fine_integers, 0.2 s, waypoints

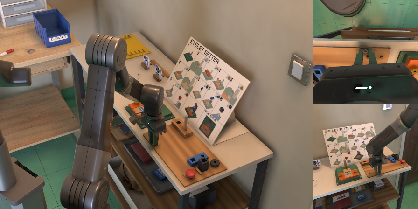R 495 79 20, 0 -1 -100, 30 96 -1, 16. Base. Camera -493 -709 1136, 63 50 -59, 62 -79 0
49455,7926,2007,-4692,-31052,140,1586,0,0,0

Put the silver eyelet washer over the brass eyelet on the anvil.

49734,8618,1861,-4746,-31060,74,1645,-9,-7,0
